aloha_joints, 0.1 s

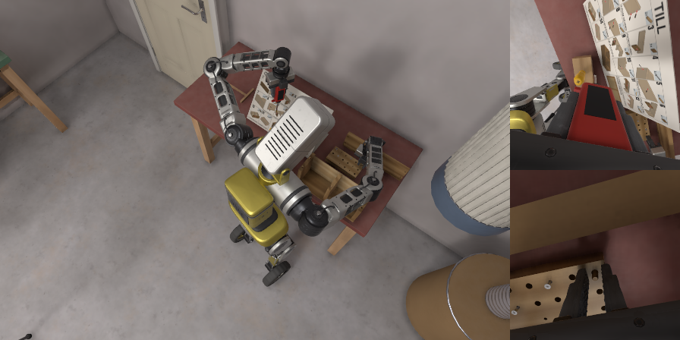R joints 75 9 -101 45 -91 71 25, 562 -97 45, 0 0 -100, 22 -97 0, 18. L joints 131 71 -100 117 116 -111 123, 326 307 400, -2 2 -100, 96 -29 -2, 42. Torso joints 477. Base. Camera -313 -388 1580, 25 35 -90, 79 -61 -2
[2.294, 1.233, -1.752, 2.040, 2.024, -1.929, 2.141, 0.38, 1.310, 0.150, -1.759, 0.781, -1.596, 1.233, 0.435, 0.16, 0.477, 0.000, 0.000, 0.000]

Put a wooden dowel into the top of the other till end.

[2.296, 1.232, -1.751, 2.040, 2.026, -1.931, 2.142, 0.29, 1.314, 0.159, -1.762, 0.803, -1.603, 1.226, 0.459, 0.00, 0.477, 0.000, 0.000, 0.000]
